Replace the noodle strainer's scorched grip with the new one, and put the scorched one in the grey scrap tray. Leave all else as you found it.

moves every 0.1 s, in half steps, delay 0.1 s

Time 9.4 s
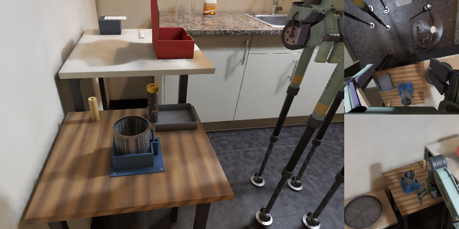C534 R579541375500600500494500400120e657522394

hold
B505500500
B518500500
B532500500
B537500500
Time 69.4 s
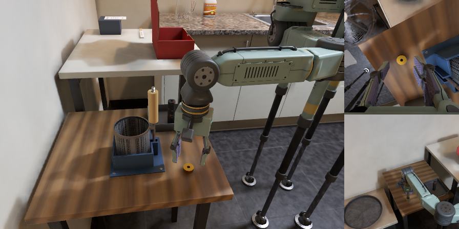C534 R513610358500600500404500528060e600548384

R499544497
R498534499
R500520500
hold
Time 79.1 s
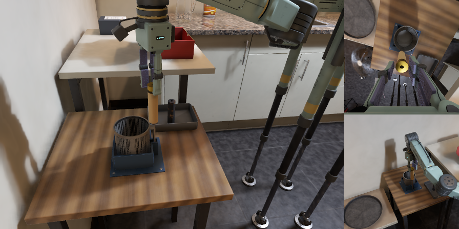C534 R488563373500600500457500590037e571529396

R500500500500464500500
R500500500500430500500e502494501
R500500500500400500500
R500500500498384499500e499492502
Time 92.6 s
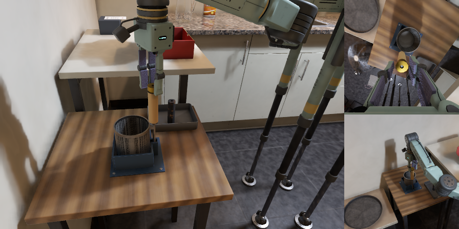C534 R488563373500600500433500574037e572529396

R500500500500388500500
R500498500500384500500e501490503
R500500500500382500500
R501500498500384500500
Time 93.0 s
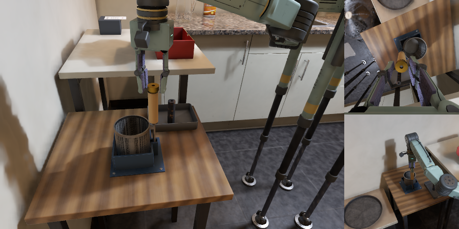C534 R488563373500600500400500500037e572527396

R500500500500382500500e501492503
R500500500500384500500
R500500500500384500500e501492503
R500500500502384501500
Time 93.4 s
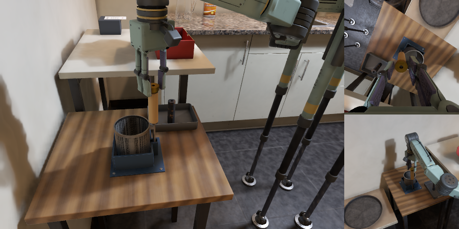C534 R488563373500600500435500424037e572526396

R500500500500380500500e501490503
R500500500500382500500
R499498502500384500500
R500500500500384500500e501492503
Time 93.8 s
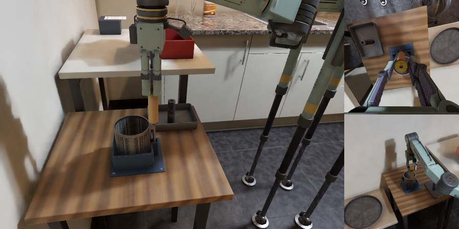C534 R488563373500600500516500401037e572525397

R500500500500382500500
R500500500500382500500e502486505
R500500500500384500500
R500500500500384500500
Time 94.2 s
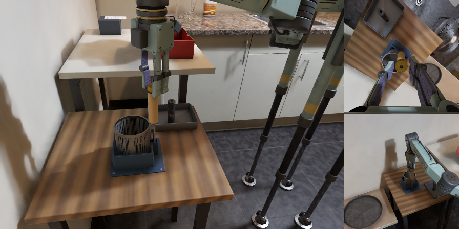C534 R488563373500600500585499448037e572522398

R500500500500380500500e503492503
R500500500500384500500
R500498500499384502500e508488503
R500500500499384502500
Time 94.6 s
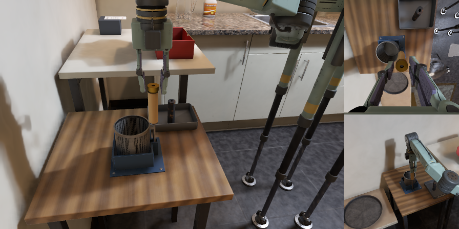C534 R488563373500600500595500532037e573521398

R500500500500382500500e502484507
R500500500500382500500
R500500500500382500500
R502500501502390501486e503490503
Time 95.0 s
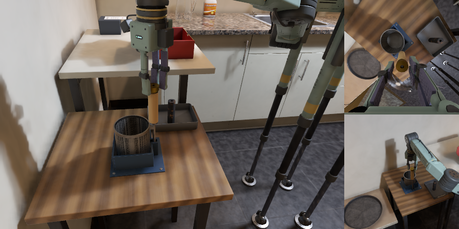C534 R488563373500600500548500588037e573519399

R500500500500414500500
R500500500500448500500
R500500500500490500500
R501500498500526500500
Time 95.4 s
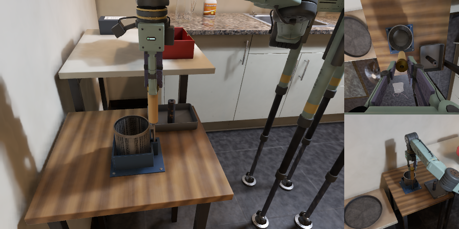C534 R488563373500600500498500600028e573517399

R500500500500568500500
R500500500500602500494e501508496
R500500500500616500500
R500500500500616500500e500510496
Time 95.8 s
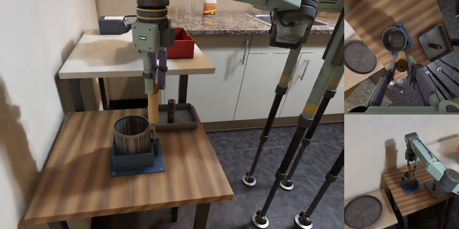C534 R488563373500600500558500581027e573519399

R500500500500618500500
R500500500500616500500e499510497
R500500500500618500500
R500500500500618500500e497508497
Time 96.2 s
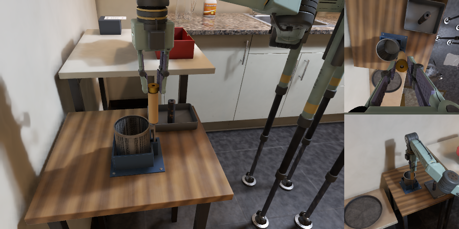C534 R488563373500600500600500507027e573522398

R500500500500616500500
R500500500500616500500e497508497
R500500500500616500500
R500500500500616500500e498506499
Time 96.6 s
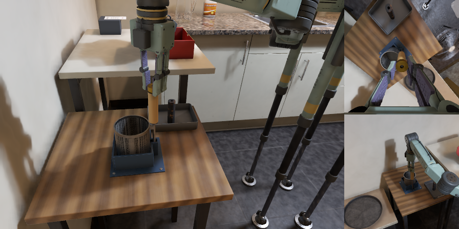C534 R488563373500600500570500429027e573524397

R501500498498616499500
R501500498498620499500
R501500498498620499500e499506497
R501500498498618499500
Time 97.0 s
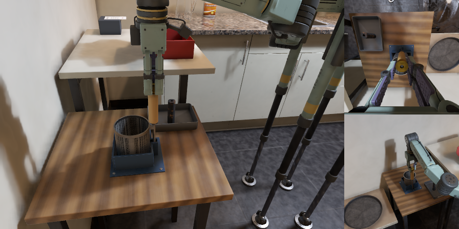C534 R488563373500600500493500400027e572526396

R501500498498620499500e498504499
R500500500498616499500
R500500500498616499500e498502499
R500500500500618500500
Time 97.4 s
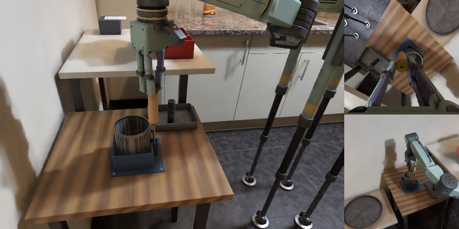C534 R488563373500600500419500442027e572527396

R500500500500616500500e503506499
R500500500500618500500
R501500498500618500500e498504499
R500500500500616500500
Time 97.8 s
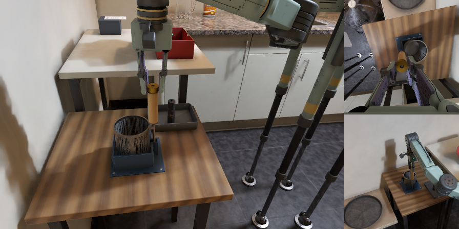C534 R488563373500600500403500524027e572528396

R500500500500616500500e498502499
R500500500500614500510
R500500500500588500500
R500500500500554500500
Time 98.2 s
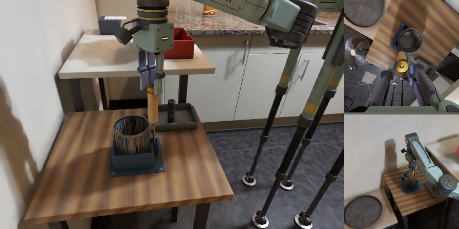C534 R488563373500600500447500585032e572529395

R500500500500524500500
hold
hold
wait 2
R500500500500484500500e499490502
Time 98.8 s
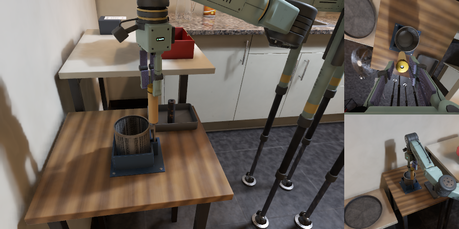C534 R488563373500600500456500590037e572530395

R500500500500464500500
R500500500500430500500
R500500500500398500500e500496500
R500500500500382500500
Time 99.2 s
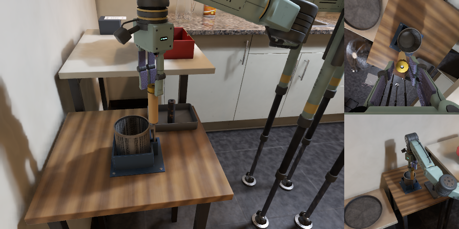C534 R488564373500600500427500568037e572529396

R500498500500376500500e501492503
R500500500500378500500
R500500500500378500500e499490502
R500500500500380500500
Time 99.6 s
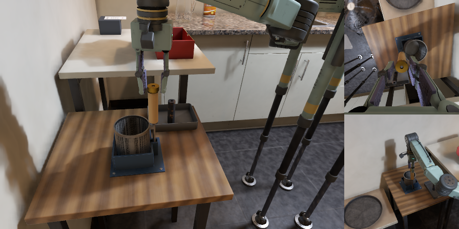C534 R488563373500600500401500485037e572527396

R500500500500378500500
R499500502500378500500e501494503
R499500502500378500500
R500500500500380500500e501490503
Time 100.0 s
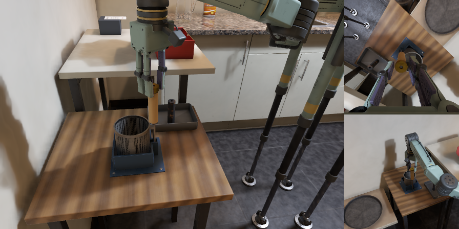C534 R488564373500600500450500413037e572526396

R500500500500378500500
R500500500500376500500e501490503
R500500500500380500500
R501500498500380500500e503490503
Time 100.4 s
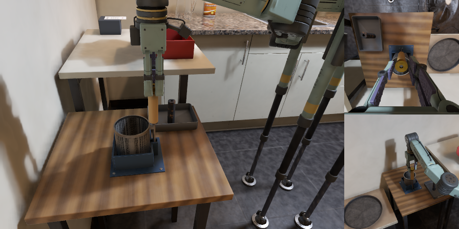C534 R488564373501600500536499407037e572524397

R500500500499380502500
R500500500499378502500
R500498500502380501500e500490504
R500500500502380501500
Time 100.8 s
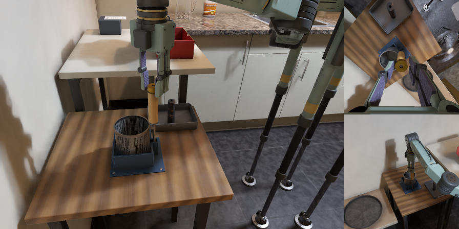C534 R488564373500600500591500459037e573523397

R500500500500382500463e500486504
R500500500500414500500
R500498500500450500500
R500500500500488500500
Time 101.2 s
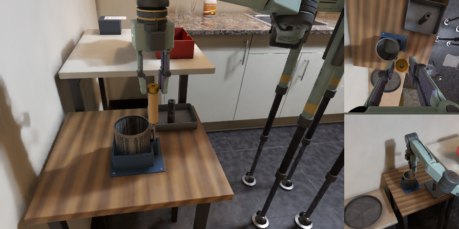C534 R488563373500600500592500540030e573521398

R500500500500522500500
R500500500500562500500
R500500500500590500500e498506499
R500500500500602500500
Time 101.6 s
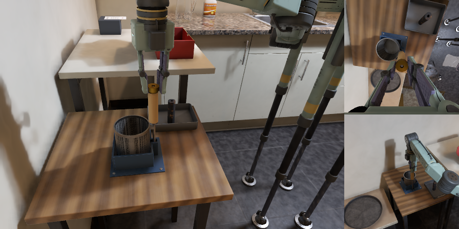C534 R488563373500600500599500515028e573522397

R500500500500606500500e499506497
R500500500500606500500
R500500500500608500500
R500500500500606500500e498506499
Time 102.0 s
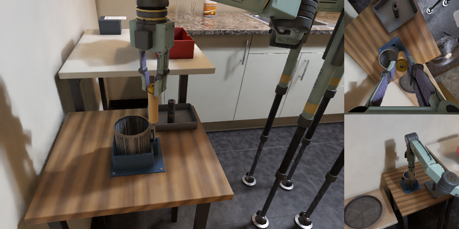C534 R488564373500600500581500441027e573524397

R500500500500606500500
R500500500500606500500
R501500498498602499500e503506499
R503500499498594499500
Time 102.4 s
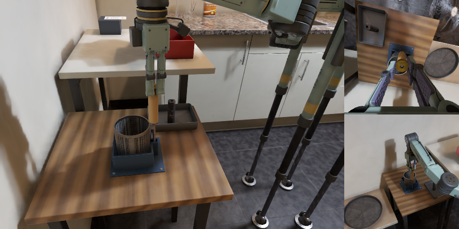C534 R488564373500600500516500401027e572525396

R501500498500578500500
R501500498498546499500
hold
hold
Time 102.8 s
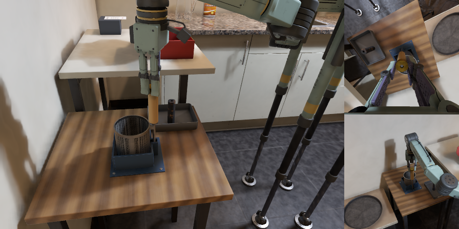C534 R488564373500600500470500405027e572527396

hold
R501500498498516499500e504496501
R501500498498532499500
R501500498498538499500
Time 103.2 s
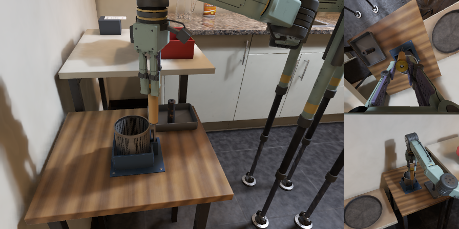C534 R488564373500600501463500407027e572526396

R500500500498540499500
R500500500498540499500e502498501
R500500500498540499500
R501500498498540499500
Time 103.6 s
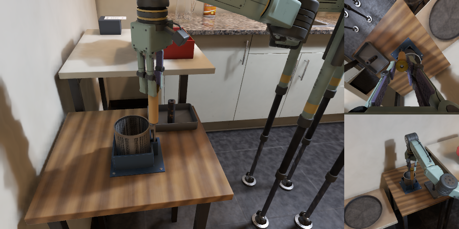C534 R488564373500600500438500422027e572527396

R499500497498540499500
R499500497498540499500
R500500500498540499500e502498501
R501502498499540502500
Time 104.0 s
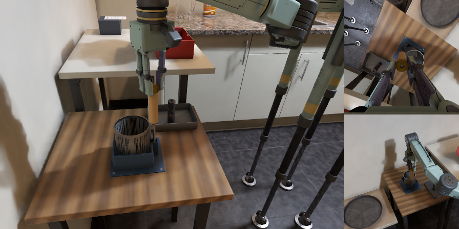C534 R488564373500600500418500443027e572527396

R501502498500540500500
R499502497498540499500
R498502499498538499500
R500502500500530500500
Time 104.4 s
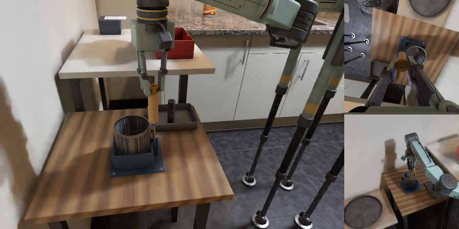C534 R488564373500600500406500465027e572528396

R500500500500490500500
hold
R500500500
hold
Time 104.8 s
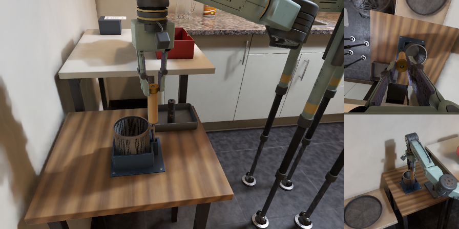C534 R488564373500600500406500467027e572528396

hold
R500500500501500498512
hold
hold
hold
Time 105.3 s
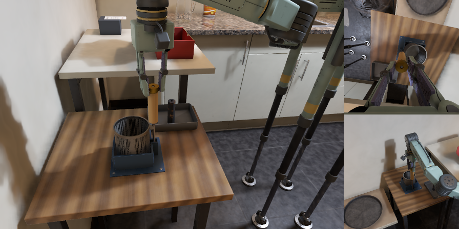C534 R488564373500600500406501467037e571528396

hold
hold
R500490500500500500512
R502464501
R507446505496508505526e513468505
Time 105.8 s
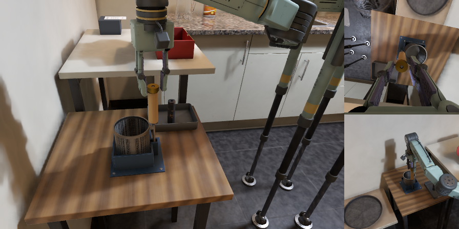C534 R488562373501600500406501467043e571527397

R515452512484528515500
R524466517473548522519
R528478521466558524500
R529484526461560524500e607500471
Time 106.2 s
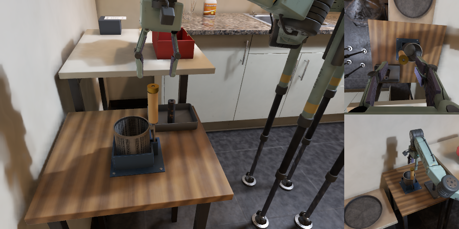C534 R492553375487598488401486492073e587523391

R529488526458560521500e604504479
R529488526455558518500e595506486
R529488526452556514500e593512490
R529486526449552511500e587510496
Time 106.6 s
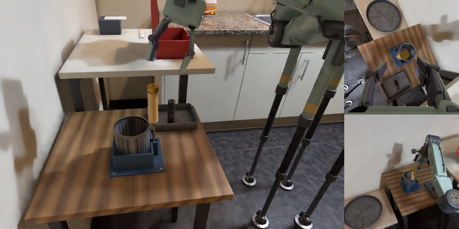C534 R498550381463587468411477540073e608524388

R530486524446548508500e578506501
R526490522451540505500e569506504
R521492518460532504500e556506506
R515494512471522502500
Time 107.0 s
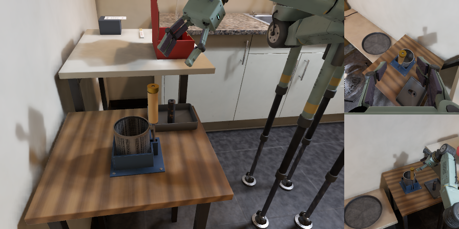C534 R504547386445569453431494572073e623525388

R507496505487510500500
hold
hold
hold
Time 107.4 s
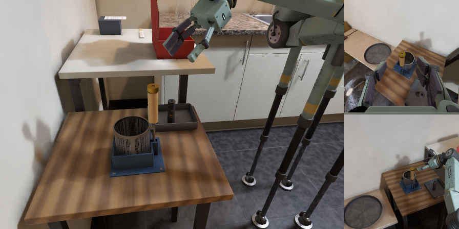C534 R505546387441564451437501577073e625526388

hold
hold
hold
hold
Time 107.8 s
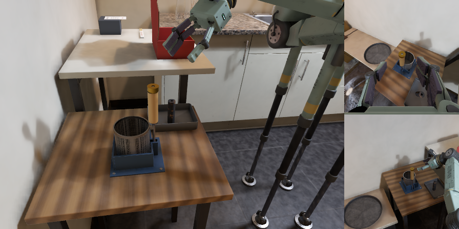C534 R505546387441565451436500577073e625526388

hold
hold
hold
hold
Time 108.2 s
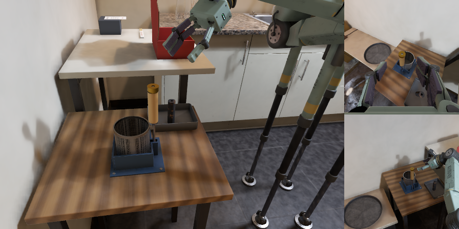C534 R505546387441565451436500577073e625526388

done
